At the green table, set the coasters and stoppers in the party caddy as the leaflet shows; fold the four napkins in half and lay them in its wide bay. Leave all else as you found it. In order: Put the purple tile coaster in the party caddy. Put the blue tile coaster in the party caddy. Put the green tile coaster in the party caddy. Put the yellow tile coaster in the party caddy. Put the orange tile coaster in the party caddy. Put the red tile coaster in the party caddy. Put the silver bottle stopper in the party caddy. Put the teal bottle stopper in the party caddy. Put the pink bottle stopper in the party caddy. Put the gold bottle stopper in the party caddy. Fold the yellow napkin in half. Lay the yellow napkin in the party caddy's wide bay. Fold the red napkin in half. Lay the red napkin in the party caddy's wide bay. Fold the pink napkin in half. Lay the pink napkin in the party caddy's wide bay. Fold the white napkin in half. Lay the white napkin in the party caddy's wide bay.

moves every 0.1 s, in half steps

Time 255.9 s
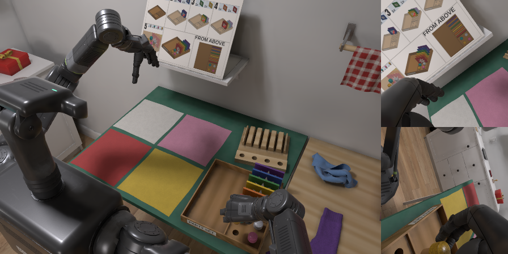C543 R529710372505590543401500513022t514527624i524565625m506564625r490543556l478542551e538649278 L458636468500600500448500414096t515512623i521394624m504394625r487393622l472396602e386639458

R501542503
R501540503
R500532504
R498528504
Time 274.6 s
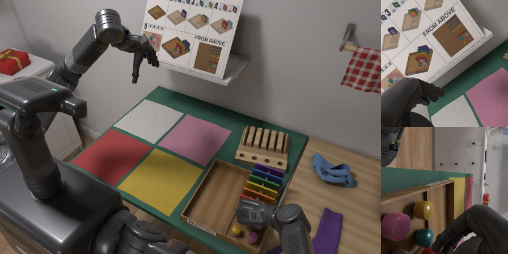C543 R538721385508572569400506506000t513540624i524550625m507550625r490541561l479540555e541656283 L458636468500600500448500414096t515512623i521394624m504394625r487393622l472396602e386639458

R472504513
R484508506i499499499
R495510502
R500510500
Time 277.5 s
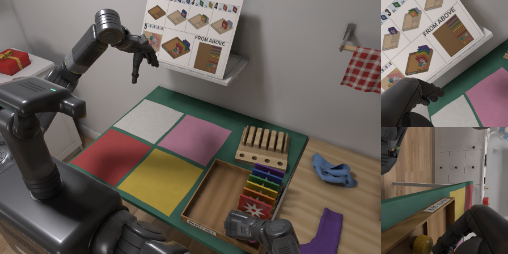C543 R530723375508571569400506506000t513539624i522546624m507550625r490541561l479540555e537647277 L457636468500600500448500414096t515512623i521394624m504394625r487393622l472396602e386639458

R503518499
R503520499
R503520499
R503520499
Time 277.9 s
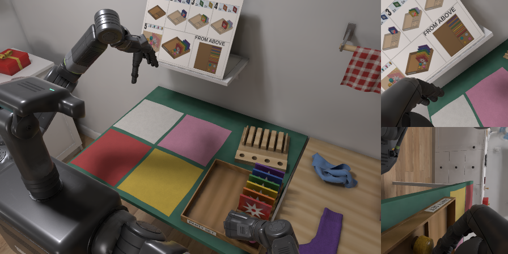C543 R530723375508571570400506506000t512538624i521544623m507550625r490541561l479540555e538648278 L457636468500600500448500414096t515512623i521394624m504394625r487393622l472396602e386639458

hold
R505520498i502505502
Rt500504499
hold
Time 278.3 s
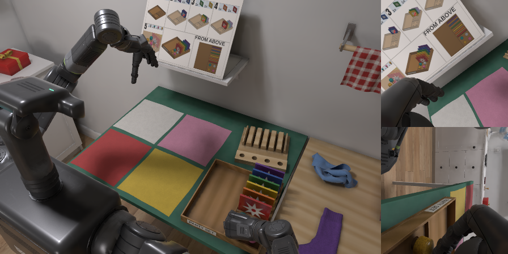C543 R529723375508571570400506506000t511538624i521543623m507550625r490541561l479540555e538648278 L457636468500600500448500414096t515512623i521394624m504394625r487393622l472396602e386639458

hold
R505512498
R505504498
R505496498i502506502
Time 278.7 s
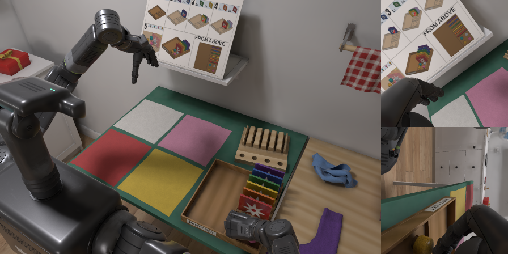C543 R530723375508572569400506506000t511538624i522545624m507550625r490541561l479540555e538648278 L457636468500600500448500414096t515512623i521394624m504394625r487393622l472396602e386639458

R506486496e495500491
R513484491
R524486487
R532492480
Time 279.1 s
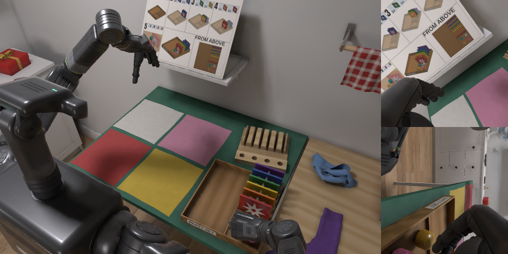C543 R533721373508572569400506506000t512539624i523549625m507550625r490541561l479540555e536647276 L458636468500600500448500414096t515512623i521394624m504394625r487393622l472396602e387639458

R536496479
R536498479i500499500
R533500482
R521504488
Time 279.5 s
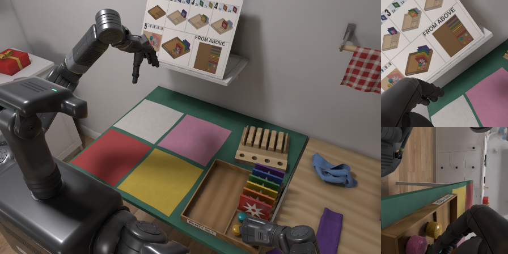C543 R542721369508572569400505506000t512539624i523548625m507550625r490541561l479540555e536646275 L458636468500600500448500414096t515512623i521394624m504394625r487393622l472396602e386639458

R511508494
R503512499
R497510501
R497510501
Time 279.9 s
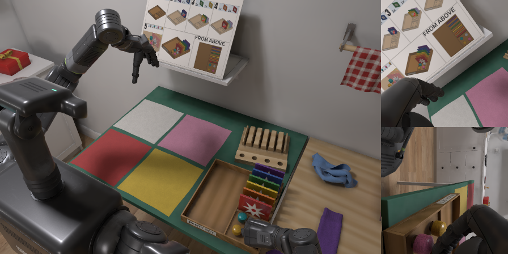C543 R542723368508572569400505506000t512539624i523547624m507550625r490541561l479540555e536647276 L458636468500600500448500414096t515512623i521394624m504394625r487393622l472396602e386639458

R498512499i500501500
R500516500
R500518500
R502518501
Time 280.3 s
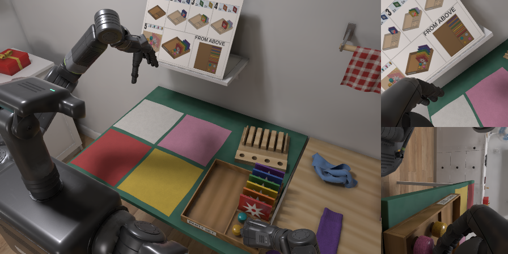C543 R542723368508571570400506506000t511539624i522544623m507550625r490541561l479540555e537647276 L457636468500600500448500414096t515512623i521394624m504394625r487393622l472396602e386639458

R503520499
hold
hold
hold
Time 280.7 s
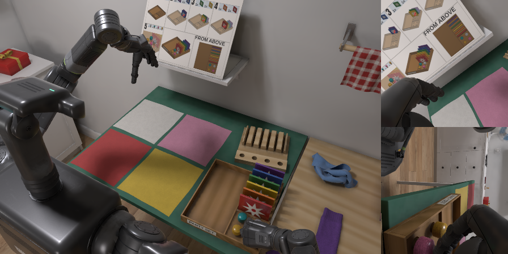C543 R542724369508571570400506506000t511538624i521542622m507550625r490541561l479540555e537647276 L457636468500600500448500414096t515512623i521394624m504394625r487393622l472396602e386639458

hold
Ri502506503
R501518498
R499518497
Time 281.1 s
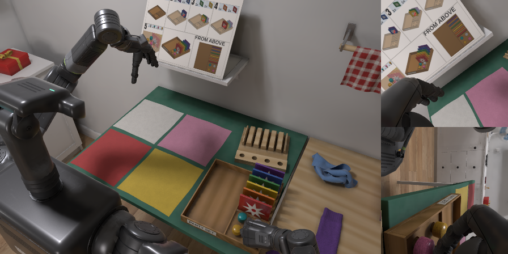C543 R542724369508571570400506506000t510538624i521541622m507550625r490541561l479540555e537647276 L457636468500600500448500414096t515512623i521394624m504394625r487393622l472396602e386639458

R497518496
R495518496i503508503
Rt501504498
R498516495
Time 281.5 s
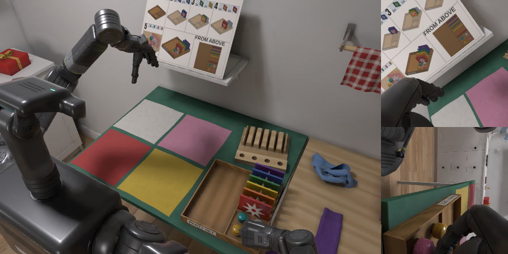C543 R541724369509571570400506506000t510537623i521540621m507550625r490541561l479540555e536647276 L457636468500600500448500414096t515512623i521394624m504394625r487393622l472396602e386639458

Rt501504499
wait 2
R500514496t501504499
R498512495
R498510495t501503499
R498508495
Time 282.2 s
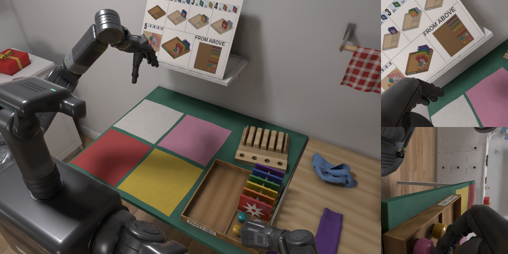C543 R541724368509571570400506506000t510537624i521540621m507550625r490541561l479540555e536647276 L457636468500600500448500414096t515512623i521394624m504394625r487393622l472396602e386639458

R497506496
Ri503509504
R498504499
hold
hold
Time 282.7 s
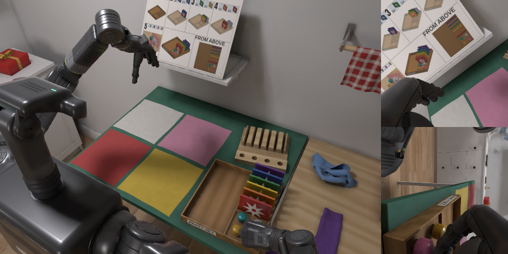C543 R541724368508572569400506506000t510538623i522542622m507550625r490541561l479540555e536647275 L458636468500600500448500414096t515512623i521394624m504394625r487393622l472396602e386639458

hold
R498502499
R498498499
R498492499
R498486499t500503499
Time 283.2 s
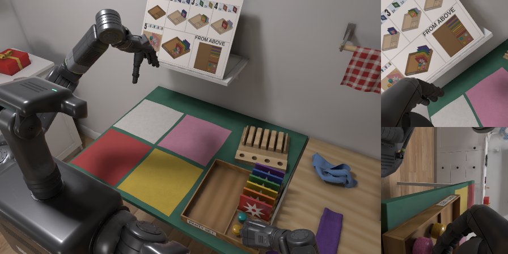C543 R541723368508572569400506506000t511538623i523547624m507550625r490541561l479540555e536646275 L458636468500600500448500414096t515512623i521394624m504394625r487393622l472396602e386639458

R496480500495502502500t500501500i501505502m499500500r500500501l500500501
R496472500490504502500t500497500i500506501m500504500r500500502l500500502
R496466500485508504500t499493501i500509501m500508501r500500504
R496464498480510506500t500495501i500507501m500506501l500500502
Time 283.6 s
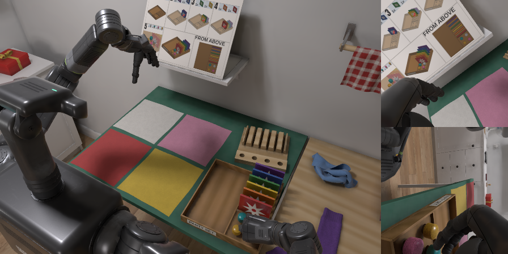C543 R541718367509577563401504510006t510534624i524556625m506555625r490541564l479540557e535645274 L458636468500600500448500414096t515512623i521394624m504394625r487393622l472396602e386639458

R495464497476512509500t501494500i500508500m500507500l500500502
R495464497474512508500t502498500i500503500m500504500r500500502
R494466499475510506500t502496500i500505500m500506500l500499501
R494470499480510506500t502498500
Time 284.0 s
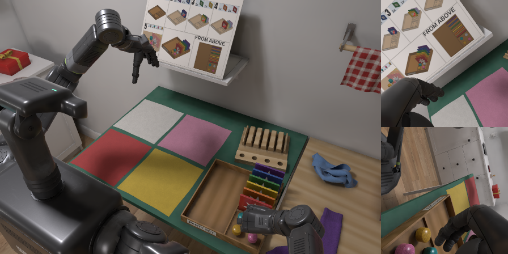C543 R540711366509588547401501517017t512530624i524562626m506562625r490540566l478540559e535644274 L458636468500600500448500414096t515512623i521394624m504394625r487393622l472396602e386639458

R496476500485508504500t502498500i500504500m500503500l500499501
R496482500489504504500m500502500
R496490500495502502500m500501500
hold
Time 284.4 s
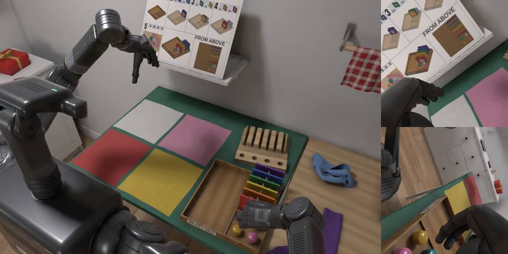C543 R540708366509591541402500520021t514529624i524564626m506564625r490540566l478539559e536644275 L458636468500600500448500414096t515512623i521394624m504394625r487393622l472396602e386639458

hold
Rt501500501
Lr500501500
R495498502t501501500 L498504499500502500500
R489498504497502501500t501500500m500501500 L498508499500506500500t500498501i500502501m500502500r500502500l500501501e486500502
R479496508 L500518500500514500500t500493502i500504501e471500504
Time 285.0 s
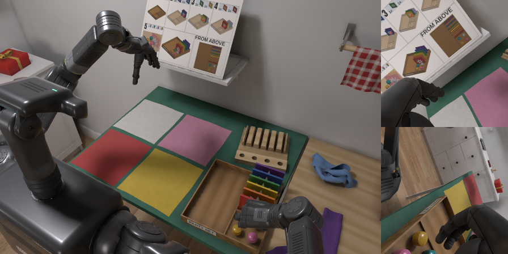C543 R539708367509591540402500521021t515529625i524565626m506565625r490540566l478539560e536644275 L458638468500600500446500416096t515511623i521395625m504395625r488395622l472396603e385639458

R468494512496504500500t500498500i500501500m500502500 L500528500500520500500t500498501i500502501r500502500e464504505
R460492514495506502500m500501500 L500540500500526500500t500495501i500504501m500502500r500503500l500502501e462514506
R457492517494506504500t500498500i500502500m500502500 L503546499498530499500t500485503i500509502m500505501r500506500l500504502e462520506
R451492519492508503500i500502500 L503552499498534499500t500496500i500504500m500505500r500504500l500502501e466530506
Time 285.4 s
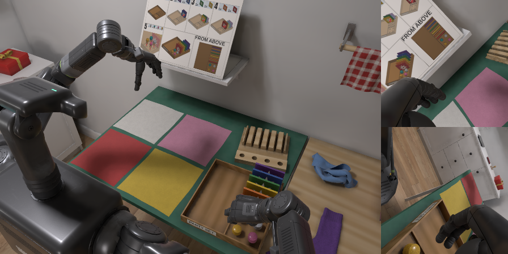C543 R531707369509593536403499525024t515527625i524566626m506567625r490540566l478539560e536645276 L459646467499600500430499428084t515500626i521403627m504399626r488400622l472400604e378641459

R447492519492508503500t500498500i500502500m500502500 L505556498500536500500t500500499i500503499m500505500r500505500l500502501e473538505
R446490521492508503500 L505556498501538498500t500505498m500504500r500504500l500504502
R449492520492508503500t500498500i500502500m500502500 L504554500499536497500t500500499i500503500m500505500r500505500l500505502
R449492520492508503500 L504554500498536499500t500496500i500504500m500504500r500504500l500505502
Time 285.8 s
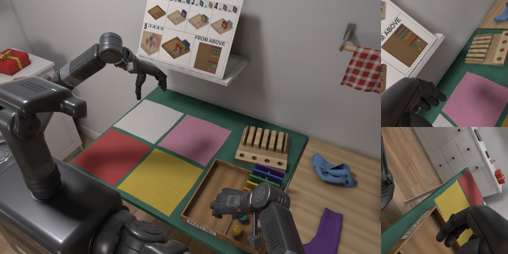C543 R520706373509595530405499531028t515525625i524568626m506569625r490540566l478539560e538648279 L461658467500600500414500449082t515502625i521405625m504405626r488405622l472404606e373650460

R446492521492508503500t500498500i500502500 L504556500500538500500i500505500m500504500r500505500l501505502
R446492521492506503500m500501500 L503554499500536500500t500496500i500504500m500505500r500505500
R449492520492506503500t500498500i500502500m500502500 L504554497500536500500t500496500i500505500m500505500r500505500l500505502
R448492522492508503500 L505554498500536500500t500496500i500505500m500505500r500504500
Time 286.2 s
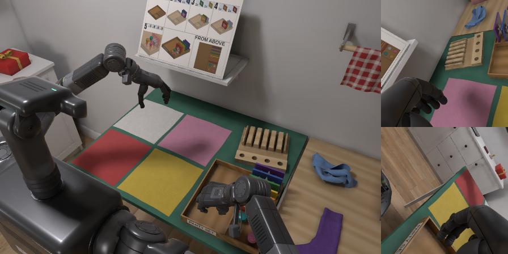C543 R510705377508597524406499535032t515523624i524570626m506570625r490540566l478539560e541655284 L462670467500600500404500474071t515497625i521412625m504410626r488411622l472410609e370658460

R442496524492508503500t500498500i500502500m500502500 L507558499499536497500t500496500i500505500m500505500r500505500l500505501
R441502527492508503500m500501500 L508558497499532497500t500496500m500505500
R441510532492508503500 L509558495500530500500t500496500i500504500m500505500r500505500l500504500
R436516536492506503500 L512562493500528500500t500496500m500504500
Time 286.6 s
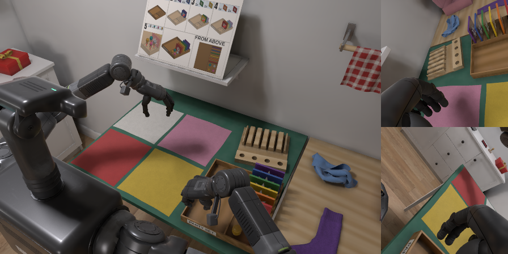C543 R498706383508598518409500541035t514522624i524572626m506572625r490540566l478539560e545664295 L464682466500600500400500497061t515492625i521417625m504416626r488417622l472415609e370666459

R432524541492506503500 L515566492500528500500t500496500i500504500m500504500r500504500l500503500
R430528545494506504500 L516566490500526500500t500496500
R430530545494506504500 L516564490500524500500t500496500i500504500m500504500r500503500l500503500
R430532546494506504500 L516566490500524500500t500496500
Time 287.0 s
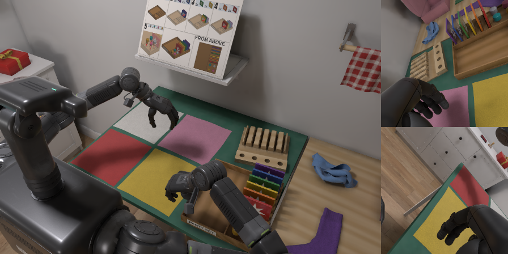C543 R483713393506599512410500544035t514522624i524572626m506572625r490540566l478539560e545678313 L468696464500600500401500515052t515488625i521421625m504421626r488420622l472418609e373673457

R429534548494506504500 L517568488501524498500t500493499i500504499m500502499r500503500l500503500e515528492
R429534548494506504500 L517566488501524498500t501478496i500511498m500506498e515526492
R430532546494506504500 L516566490500524500500t500497500i500503500m500503500r500503500l500503500
R430532546494506504500e467538580 L519566489500524500500t500498500i500501500
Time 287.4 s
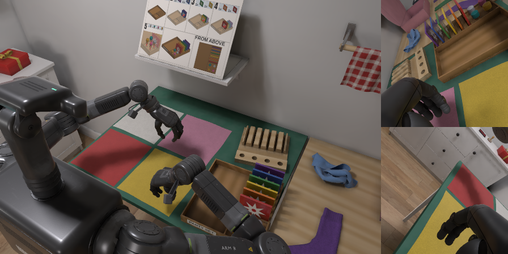C543 R469720403503600506412500548035t514522624i524572626m506572625r490540566l478539560e540689332 L472711462500600500405500532034t516476623i521428625m504425625r488423622l472421609e376679455

R430534546494506504500e462536577 L519568489500524500500t500495499i500504500m500503500r500503500l500504500
R430532545494506504500 L519566489500524500500t500502500i500499500m499500500
R437530541495506502500 L516560490500522500500t500497500i500502500m500502500r500503500l500503500
R444526535496506503500 L513550491501518498500t499505502i500498501
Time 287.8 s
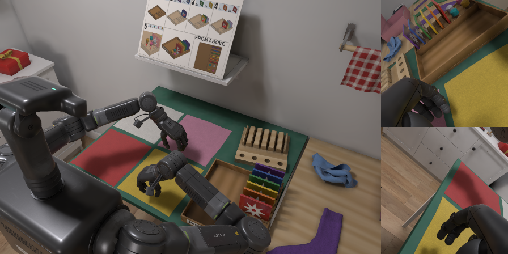C543 R455727412501600501414501552035t514522624i524572626m506572625r490540566l478539560e532696347 L476724460500600499412500548032t516475623i521429625m504426625r488426622l472425609e382685453

R453520529496504503500 L511542492501516498500i500500501m500502500
R468514520 L508528493500510500500t500499500m500501500
R481506511500502500500 L504516495500506500500t500501500
R492502503
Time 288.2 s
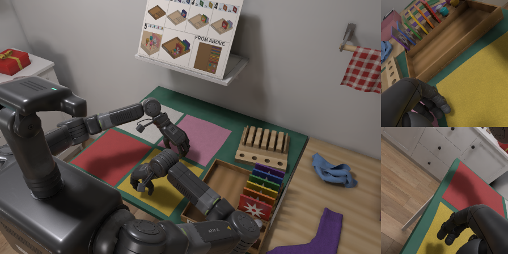C543 R449730416500600500415500553035t515522624i524572626m506572625r490540566l478539560e526699353 L477730460500600499415500553034t515477624i521428626m504428625r488427622l472425609e386687451

hold
hold
L501498498
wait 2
R501498498 L499496497
hold
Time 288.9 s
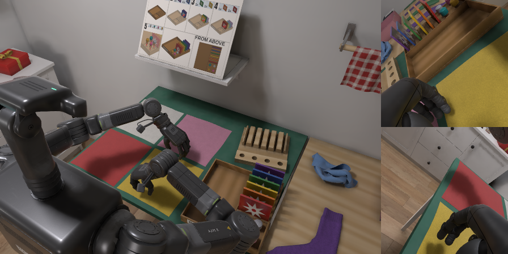C543 R449730416500600500416500554035t515522624i524572626m506572625r490540566l478539560e526700354 L477730459500600499415501553035t515478625i521428626m504428625r488427622l472425609e386687451

hold
hold
R499504497 L499502497
R499508497 L499506497
R501516498499500502500 L498514499502500501500
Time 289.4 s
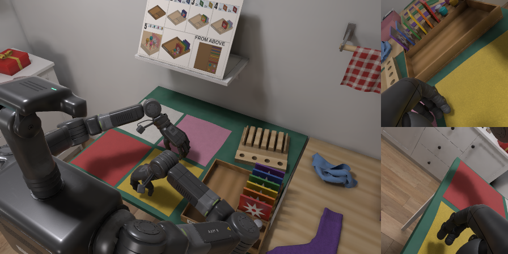C543 R449731416500600500415500553035t514522624i524572626m506572625r490540566l478539560e526700353 L477731459500600499415500553035t515478625i521428626m504428625r488427622l472425609e386688451

R501520498 L500520500
R499526497 L500526500
R499526497 L500526500
R499522497 L498522499
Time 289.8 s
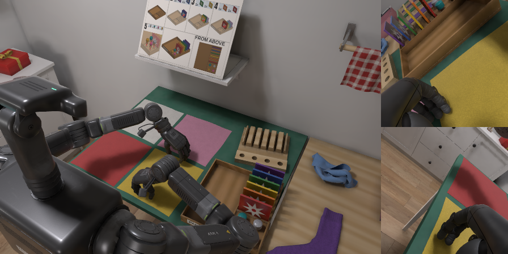C543 R450737416499600500415500553035t514522624i524572626m506572625r490540566l478539560e525702351 L477737460500600500415500553035t515478625i521428626m504428625r488427622l472425609e386690450

R498516499 L499516497
R498512499 L499512497
R501510498 L500508500
R501512498 L498508499
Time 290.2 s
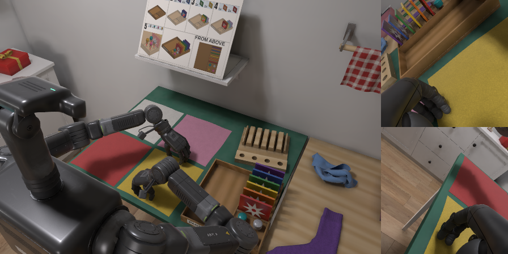C543 R449738416499600500416499553035t514521624i524571625m506571625r490540566l478539560e525703350 L477738459500600500415500553035t515478625i521429625m504428625r488427622l472425609e387691449

Rt501501500 L498510499
R501514498 Li500499500
hold
Li500498500
Rm500501500
Rt501503500i500499500m500499500 Lt500497500i500501500m500502500r500503500l500502500
Rt501508499i500496499m500497499r500500499l501500499 Lt501492499i500503500m500501500r500506500l500506500
Rt502516497i499492498m500493498r500500497l501500497 Lt501484497i500507499m500503500
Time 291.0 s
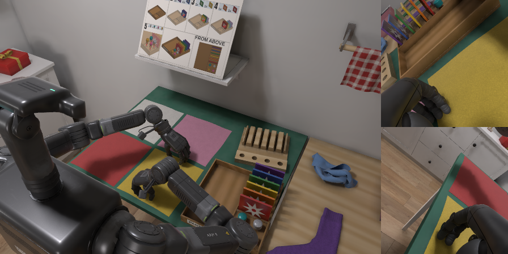C543 R449738416500600500416500553035t515521624i524571625m506571625r490540566l479539559e525703351 L477738459500600500415500553035t515478625i521429625m504428625r488430622l472428609e387691449

Rt502523494i499489497m500490497 Lt502477494i500511498m500506499
Ri499490498r500500497l501500497 Lt502481494i500511497r500503500l500502500
Rt502521495i499494499m500495499r500500497l501500497 Lt501489497i500511498m500506499r500503500l500503500
Rt502518496i500497500m499497500 Lt498515505i500498501m500500501r500499500l500499500
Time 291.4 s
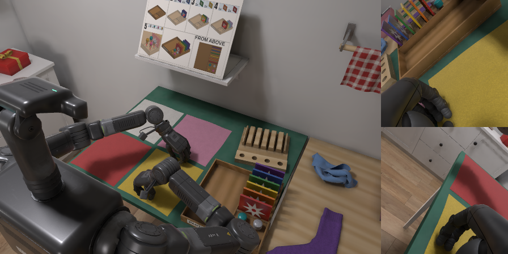C543 R451739415500600500416500554013t515533622i523560623m506561622r491540562l480539556e525703350 L478739459501600500415500553004t517456619i521440623m504433624r488435622l472432609e387691449

Ri500497500r499500497l500500498 L491506505
Rt500502500m500498500r499500497l500500498 Lt499512504i500495502m500498501r500501500l500501500
Rt498484505i501510504m501508504r500500505l500500504 Lt500502501i500498501
R501506498i502512505m501510505r500500506l500500504 Lt500495499i500502500m500502500r500503500l500503500
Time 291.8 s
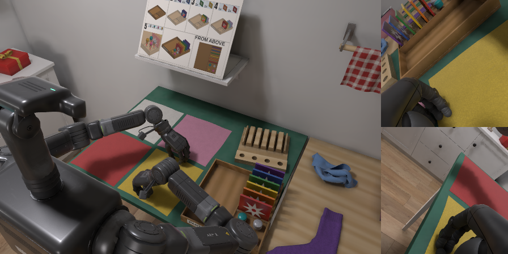C543 R449739416499600500416499554000t516542620i522555622m506558622r490540560l479539554e525703350 L478738459501600500415501553020t515468624i521434625m504430625r488435622l472433609e387691449

Rt498484505i502515505m501511505 Lt501489497i500506499m500504499r500502500l501502500
Rt499485504i502515504m501511504l500500502 Lt501488496i500507498
Rt499485503i502515503m501511503r500500501l500500502 Lt500508501i500500501m500504500r500498500l500498500
Rt499485503i502514503 Lt499513503i500499500
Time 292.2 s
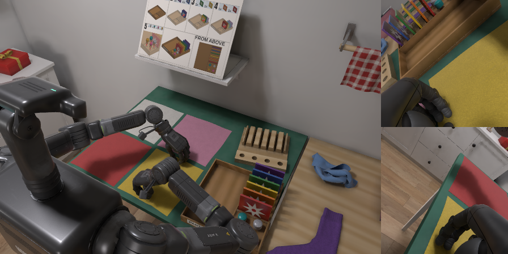C543 R450738416499600501416499554013t516535623i523562625m507564625r490540566l479539559e525703350 L478738459501600500415501553010t516459621i521436625m504434624r488436622l473434609e387691449

R499500502500500500500t499485502i502514502m500509503 L499500502500500500500i500499501
Rt498484502i502515502 L500500500
Rt499488501
Ri501504500m500503501 Li500499500
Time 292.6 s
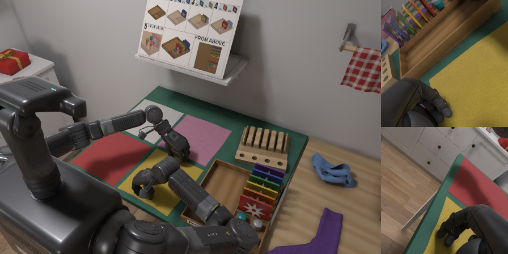C543 R449738416499600501416499554034t515522625i525574627m507569626r490540566l479539559e525703350 L478738459501600499415501553021t515471624i521435626m504435625r488434622l472432609e387691449

R499502497t499496500i500500501
R499504497t499496500i500501500m500505501
R499506497499500497500t500497500i499499499m500504500 L498502499501500503500
R499510497497500496500t500504500i499494499m500498500 L498504499t500499500i500501500m500502500r500502500l500502500
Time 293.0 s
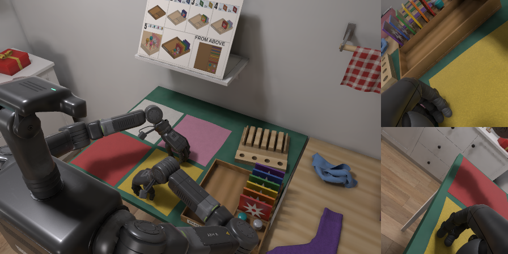C543 R449738416499600501416499554038t514520625i525575626m506570626r490540566l479539559e525703350 L478738459501600500415501553021t515471624i521435625m504435625r488434622l472432609e387691449

Rt501506500i499492499m500496499 Lt501491498i500505499r500506500l500506500
R501510498t501507499i499492499 Lt502482494i499510497m500504498
Rt501504499i499496499m500498499 Lt502477492i499513496m500506498
Rt502519496i498489498m500492498r500500498l500500499 L497504501t501486495i499509497r500502500l501502500
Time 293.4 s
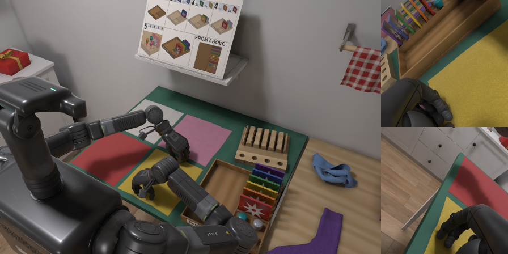C543 R449738416500600500416500554035t514520625i524572626m506567625r490540566l479539559e525703351 L478739459500600500415500553000t517455619i520444623m504438624r488440622l472438609e387691449

Rt503531491i498483496m499487495r500500497l501500497 Lt500496499i500503499m500503500
Rt504537486i497479494m499484493 Lt499515505i501495502m500499502r500497500l500497500
Ri498480494m499488495r500500497l501501497 Li501494502
Rt501509496m500494498r500500497l501500498 Lm500499502
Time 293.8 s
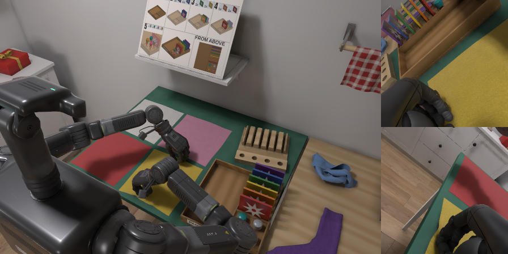C543 R449739416500600500416500554000t518551615i523558623m506552620r490540563l479539556e524703351 L478739459500600500415500553008t516463623i521441624m504439624r488438622l472436609e387691449

Rt497478509i501508502m501510505r500500503l500500503 Lt499504502m500498502r500501500l500501500
Rt498481508i501506502m501508505 Lt500499500i500499500m500499500r500504500l500504500
Rt498483507i501504502m501509504r500500502l500500502 Lt501490497i500504499m500502499r500505500l500505500
Rt499492503i501504503m500505502r500501501l500500501 Lt501482493i499509497m500504498
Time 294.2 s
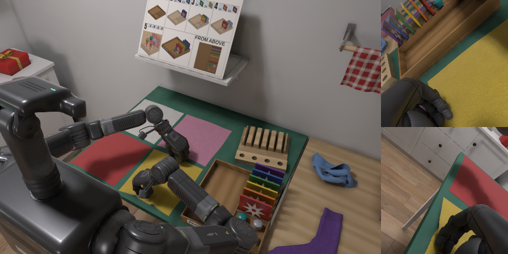C543 R449739416500600500416500554006t516538622i523559623m506558624r490540565l479539559e525703351 L478738459500600500415500553010t516464623i521439625m504439624r488441622l472439609e387691449

Rt499492503i501504503m500505502l500500501 Lt502482493i499510497m500505498
Rt499492503i501505503m500505502
Rt499494502i501505502m500503502 L497502501502500501500t501495498m500501500
Rt499500500i500501500m500499500 Lt499514505i500497501m500495502r500498500l500498500
